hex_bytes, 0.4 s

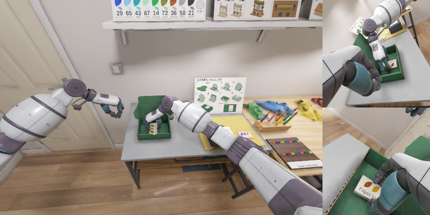R -60 688 534, 0 100 0, -100 0 -5, 46, tips 22 22 153, 30 86 154, 6 89 155. L -263 504 484, 8 100 3, -92 9 -39, 0, tips 21 -50 153, 30 -65 155, 6 -63 154. Base. Camera 1524, 0 67 74, 100 0 0

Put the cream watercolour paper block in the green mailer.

7FE8008158008008009877F376681980086781980084D819800800800800800800FFF800800800800800800800800800800800800
